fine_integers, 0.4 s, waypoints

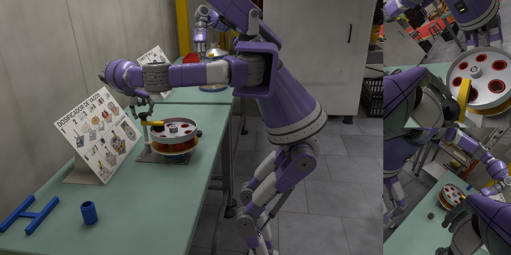R 330 -326 332, 0 1 -100, 0 100 1, 36, tips 15 21 124, 24 72 125, 6 72 125, -10 40 66. L 513 119 194, 1 1 -100, 70 71 1, 45, tips 15 -17 124, 23 -76 125, 7 -77 125, -10 -40 66. Base. Camera -14 1273 713, 24 -87 -43, -97 -23 -8
33022,-32631,33169,-4,-31402,-81,3602,1493,2128,12437,2400,7239,12508,597,7220,12513,-992,4005,6605,51275,11887,19400,11949,29000,150,4469,1505,-1669,12441,2341,-7623,12545,681,-7654,12512,-1011,-4007,6605,0,0,0

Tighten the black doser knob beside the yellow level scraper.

33012,-32642,33179,-5,-31403,-59,3624,1478,2163,12437,2399,7244,12506,595,7224,12509,-990,4005,6615,51303,11826,19495,-1030,31327,22,4511,1522,-1611,12440,2340,-7628,12543,677,-7725,12508,-1013,-4023,6585,3,2,0
